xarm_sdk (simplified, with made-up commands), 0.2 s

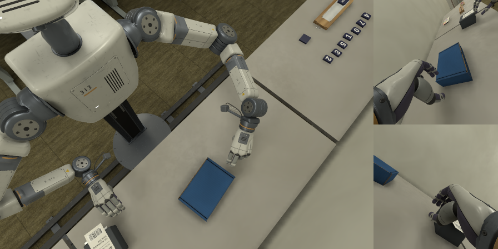R 359 -266 90, 72 -6 -69, 69 -2 72, 25, tips 15 27 124, 21 67 125, 4 67 125, -12 68 122, -27 69 109. L 548 195 136, 11 -22 -97, -42 87 -25, 55, tips 15 -12 124, 23 -81 126, 6 -82 125, -10 -40 66, -22 -39 60. Base. Camera 550 -53 1013, -24 23 -94, 72 70 -2
right.set_servo_cartesian([359.0, -265.8, 90.3, 133.8, 1.7, 86.8])
right.set_gripper_position(219)
right.move_thumb(15.2, 26.8, 123.9)
right.move_index(20.6, 66.6, 125.2)
right.move_middle(4.0, 66.5, 125.1)
right.move_ring(-12.4, 67.5, 121.9)
right.move_little(-27.4, 69.2, 109.2)
left.set_servo_cartesian([548.4, 194.6, 136.5, -165.7, 0.1, -154.0])
left.set_gripper_position(487)
left.move_thumb(15.3, -11.6, 124.5)
left.move_index(23.1, -81.4, 125.9)
left.move_middle(6.5, -81.7, 125.2)
left.move_ring(-9.8, -40.4, 66.2)
left.move_little(-21.6, -39.3, 59.7)
base.move(0.0, 0.0, 0.0)

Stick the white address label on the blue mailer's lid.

right.set_servo_cartesian([336.9, -316.8, 87.8, 126.8, 1.3, 85.1])
right.set_gripper_position(222)
right.move_thumb(15.3, 26.6, 123.9)
right.move_index(20.5, 66.8, 125.2)
right.move_middle(4.0, 67.0, 125.3)
right.move_little(-27.3, 69.1, 109.2)
left.set_servo_cartesian([548.6, 194.4, 135.9, -165.7, 0.1, -154.0])
left.move_thumb(15.3, -11.7, 124.5)
left.move_index(23.4, -80.9, 126.1)
left.move_middle(6.5, -81.3, 125.0)
left.move_ring(-9.9, -40.2, 66.0)
left.move_little(-21.4, -39.3, 59.8)
base.move(0.0, 0.2, 0.0)
